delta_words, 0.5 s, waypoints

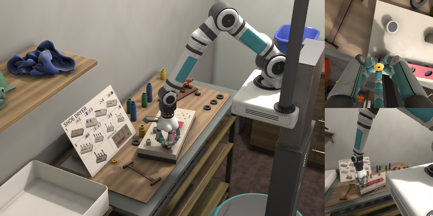R 23 1271 1734, 0 100 0, 85 -1 53, 22, tips 0 -18 146, 18 -5 147, 11 16 147, -12 16 147, -19 -6 148. Base. Camera 1370, 0 53 85, 100 0 0

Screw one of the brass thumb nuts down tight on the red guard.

R up 1 ccw 48 open 11t500494500i506498499m504505500r497504500l494498500 B500500500
